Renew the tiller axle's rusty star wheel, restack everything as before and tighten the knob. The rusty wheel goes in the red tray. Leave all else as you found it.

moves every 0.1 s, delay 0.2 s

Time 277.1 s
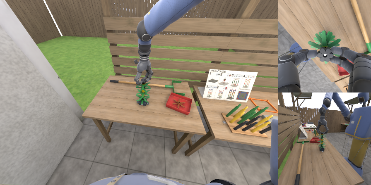C543 R507607395501600500573500568035t500469661i515526661m485526661e575457332 E501543

R499499499500553499500t500509496
R499499499500552499500t500512494i500490497m500489497e514516511
R499498499501552499500t500513493i500490498m500489497
R499498499501552499500
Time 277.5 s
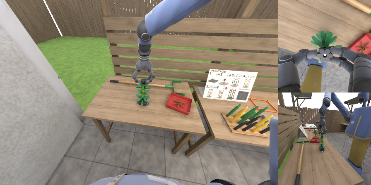C543 R507607396500600499600500505034t500469660i515525659m485525659e582463336 E501543

R499498499500552500500m500489497e514518511
R499499499500551500500
R499499499500552499500
R499499499500552500500e512518509
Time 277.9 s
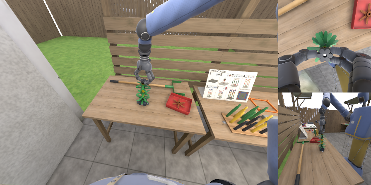C543 R507607396500600499582500442032t500469659i515524659m485525659e588470340 E501543

R499499499501551500500
R499499499501550499500
R499499499500549499500e509516508
R499499499500549500500
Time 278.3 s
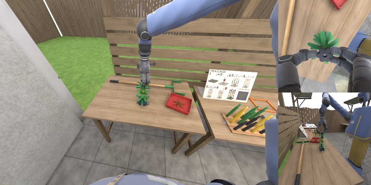C543 R507607396499600500510500401032t500469659i515523660m485524660e593476343 E501543

R499499499501550500500e509515506
R499499499501549499500
R499499499500550499500
R499499499500549499500e506515507
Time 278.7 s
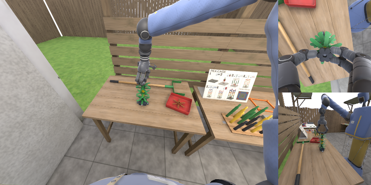C543 R507607396499600500441500419032t500469659i515523660m485524660e597482346 E501543

R499499499500549499500
R499499498500549499500e503513506
R499499498500550499500
R499499498500549499500e504513505
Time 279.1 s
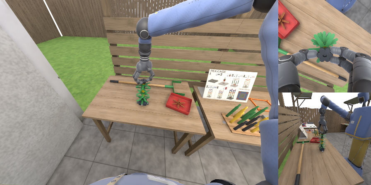C543 R507607396499600500402499479032t500469659i515523660m485524660e600488348 E501543

R499499498500549499500
R499499498500549499500e502513506
R499499498500550499500t500511495i500492497m500490496
R499499498500550499500t500505498i500496499m500495499e501513506
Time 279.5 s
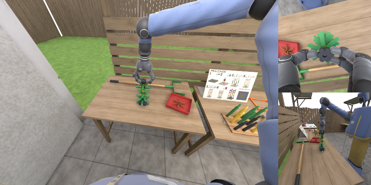C543 R507607395499600500413499549032t500469659i515523659m485524660e602493350 E501543

R499499498500550499500t500499500i500500501m500500501
R498499498500543499500t500498500i500502500m500502500e499505503
R499499498500530499500t500497500i500503500m500503500e496493498
R499499498500518499500t500496500i500504500m500504500e495490497
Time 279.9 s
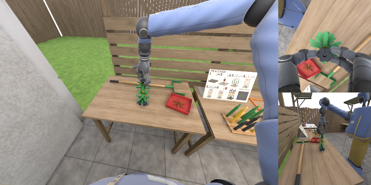C543 R507607395500600500467500595034t500467660i515524660m485525660e604499352 E501543

Rt500493502i500511501m500509501
Rt500497500i500512501m500510501
Ri500509501m500507501
R499499499500500500500i500503501m500502501
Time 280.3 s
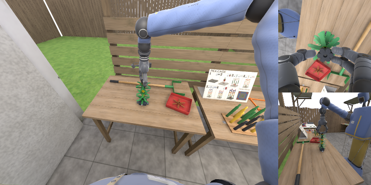C543 R507607395501600500489500599046t500462661i515531660m485532661e602495351 E501543

R498499499500489500500t500499503i500503505m500503505
R499499499500469500500i500502505e498494498
R499499499500455501500
R499498499500451501500e497488495
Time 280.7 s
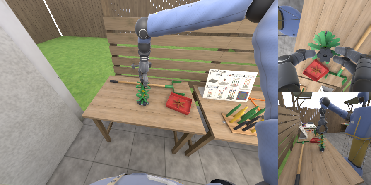C543 R507608395501600500477500597054t500462661i515538663m485538664e602495351 E501543

R500498500500450500500
R499498500500450500500
R499499500500449500500t500499500e496489495
R500499499500450500500t500499501
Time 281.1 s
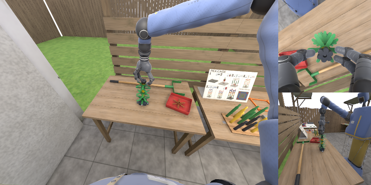C543 R507608396500600500418500558055t500461664i515539666m485539666e600490349 E501543

R499498499500450500500e495488495
R499498499500449501500
R498499499500450501500e493488495
R499499500500451500500
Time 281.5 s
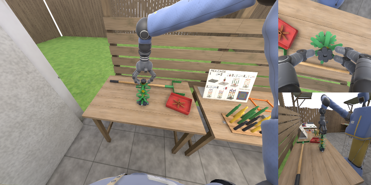C543 R507607396500600500400500497056t500460664i515539666m485539666e598484347 E501543

R499498500500450500500e490486495
R499498499500450500500
R499498499500449500500e490487494
R498499499500450500500
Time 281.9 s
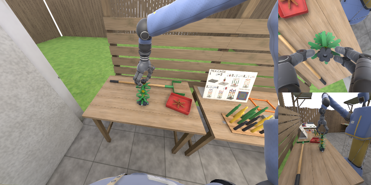C543 R507608396500600500435500424056t500460664i515539666m485539666e595479344 E501543

R499499499500450501500e489487494
R499499499500450501500
R498498499500450501500
R498498499500449500500t500501499i500498497m500498497e486487494
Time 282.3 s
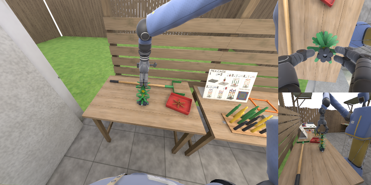C543 R507608396499600499504499400056t500460664i515539666m485539666e590472341 E501543

R499498499500450500500t500503497i500499500m500499500
R498498499500450500500t500505498i500496499m500496499e485486492
R499499499500457501500t500503497i500499500m500499500
R499499499501469501500t500503500i500496498m500495498e501502501
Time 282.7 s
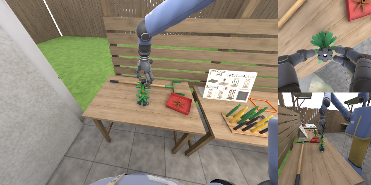C543 R507608396500600499570499429053t500462663i515538665m485538665e584466338 E501543

R500499498500481500500t500498500i500498495m500498495e510511507
R500499499500487500500t500508498i500490496m500490496e509512508
Rt500509497i500490497m500491497e507510507
R498498499500501500500i500489499m500489499e508511507
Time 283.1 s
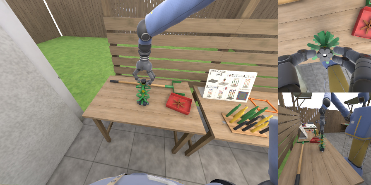C543 R507607396500600499593500464047t500464662i515534662m485533662e584465337 E501543

R499499498500515499500t500497500i500500499m500499499e510514508
R500499498500534500500t500501499i500499498m500498498
R499499499501547500500t500507496i500496496m500495496
R499499499500552499500t500510496i500494497m500494497e511517509
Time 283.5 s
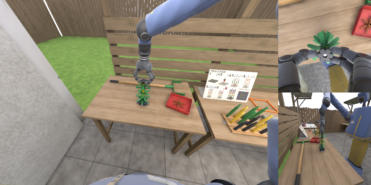C543 R507607396500600499589500454036t500467661i515526660m485527660e587469339 E501543

R499499499500551499500t500513494i500489498m500489497
R499498499500551499500t500512493
R499498499500551500500t500512494m500489497e511516508
R499499499500551500500
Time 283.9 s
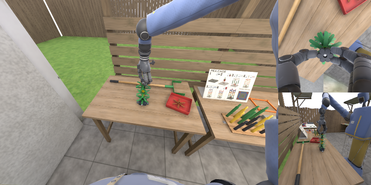C543 R507607396500600500533500406033t500469659i515524659m485525659e593476343 E501543

R499498499501551499500
R499498499501551499500e507516507
R499499499500549499500
R499499499500547500500e506513506
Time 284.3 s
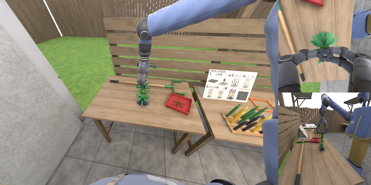C543 R507608396499600500460500408032t500469659i515524659m485525660e597482346 E501543

R499499499500546500500e502505502
R499499499501546499500
R499499499501548499500e504510504
R499499499500549499500
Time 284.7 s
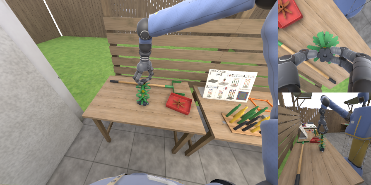C543 R507608396499600500411499455032t500469659i515524660m485525660e599486347 E501543

R499499499500548499500e503513506
R499499499500546499500e502510505
R499499499500535499500e499501501
R499499499500523499500
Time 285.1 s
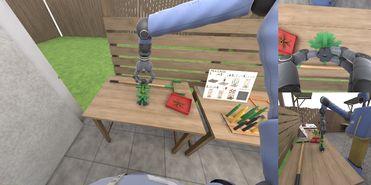C543 R507608396500600500401499516032t500469660i515523659m485525659e601491349 E501543

R499499499500511499500
hold
R499498499500500500500
hold
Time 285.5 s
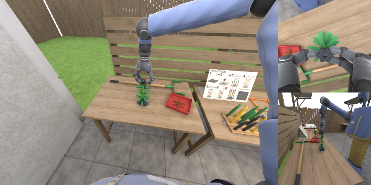C543 R507608396500600501414500552032t500469660i515523659m485525659e601491349 E501543

R499499499500502499500t500514493i500491497m500488496
R499499499500508499500t500515492i500490496
R499498499500515500500t500516492e500503502
R499499499500519500500
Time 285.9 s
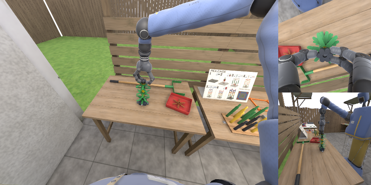C543 R507608396500600501416499554032t500469660i515523659m485525659e601492349 E501543

R499499498500519499500m500487495e496496499
R499498498499519499500e493490497
R499498498499518499500
R499498499500516500500e500501501
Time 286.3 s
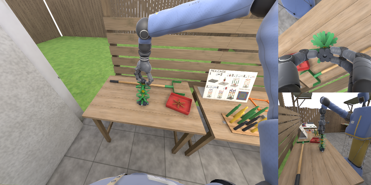C543 R507608395500600501433499574032t500469659i515523659m485525660e601491349 E501543

R500498499500514500500
R500498498500511500500
R499498498500510500500
R499498499499509499500
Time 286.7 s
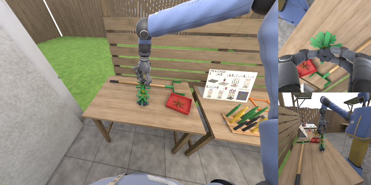C543 R507608395500600501450499587032t500469660i515523659m485525660e601490349 E501543

R499498499499508499500
R499498498500508500500
R500499498500508500500
R501499499500506500500t500517491i500489496m500484494
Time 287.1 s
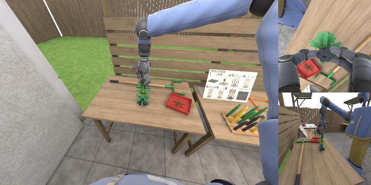C543 R507608395500600500460500592032t500469659i515522659m485525660e601491349 E501543

R500499499500504500500
R501499499500504500500
hold
R501499499499503500500
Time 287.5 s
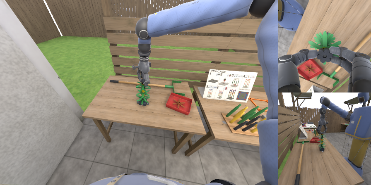C543 R507608395500600501466499594031t500470659i515521659m485526660e601492350 E501543

R501499499499504500500
R501499499500506500500e500501500
R502499499500507500500
R502499498500507500500
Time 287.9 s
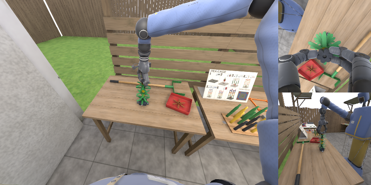C543 R507608395500600500470500595030t500471659i515520659m485526660e601492350 E501543

R502499499499507500500t500515493i500492497m500482493
R503499499499507500500
R503499498500507500500
R503499498500506500500
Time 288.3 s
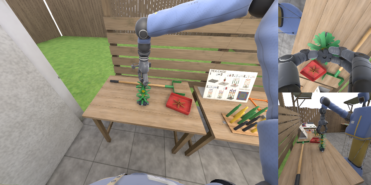C543 R506608395500600501477500597029t500472658i515520659m485527660e601492350 E501543

hold
R499499499500499500500
hold
hold
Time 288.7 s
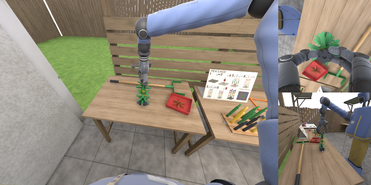C543 R506607395501600501481500598028t500472658i515519659m485527660e601492350 E501543

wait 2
R500498499t500509496i500495498m500487495
R500497499500502500500t500502499i500499499m500496499
Rt500499500i500501500m500501500
R500498498t500498500i500502500m500502500
Rt500497500i500504500m500503500
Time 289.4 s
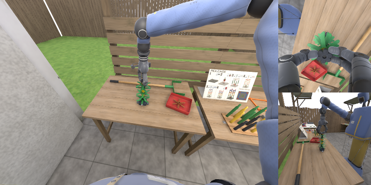C543 R506607395501600501480499598029t500471659i515519660m485527661e600492350 E501543

R500498499t500495500i500507500m500504500
R500493500t500491505i500520507m500513509
R500488500t500486515i500530519m500517517
R499480499t500486517i500523517m500510514e501490494
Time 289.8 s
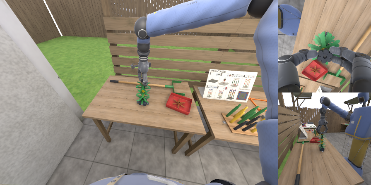C543 R506607395501600501481499598036t500468659i515523660m485531661e600492350 E501543

R500473498i500508509m500502507e498476487
R507465495i500498502m500500503e501466480
R514461491i500496500e510471478
R523465488e521481478
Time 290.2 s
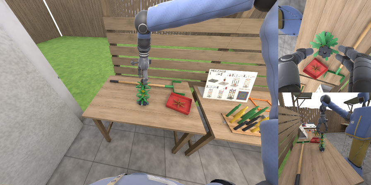C543 R506600395500600501481499598073t500452675i515550678m485545676e600486346 E501543

R527473486e526489480
R523483488e522494485
R514491491e513497491
R505496496
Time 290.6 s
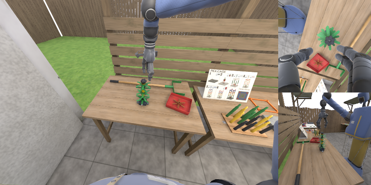C543 R516586391500600501481499598072t500452677i515547678m485547678e608476337 E501543

hold
hold
R499499498
hold
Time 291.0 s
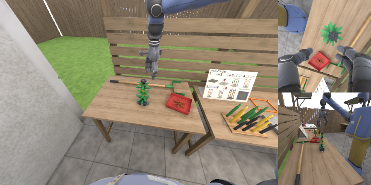C543 R519584389500600501481499598072t500452677i515547678m485547678e611475334 E501543

hold
hold
hold
hold
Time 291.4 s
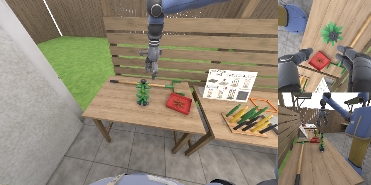C543 R519584389500600501481499598072t500452677i515547678m485547678e611475334 E501543

hold
hold
hold
hold
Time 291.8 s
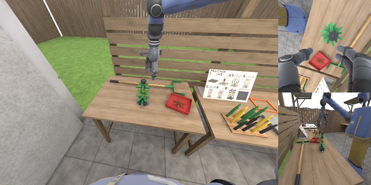C543 R519584389501600501481499598072t500452677i515547678m485547678e611475334 E501543

hold
hold
hold
hold
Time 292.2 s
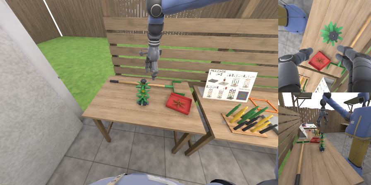C543 R519584389501600501481499598072t500452677i515547678m485547678e611475334 E501543

done
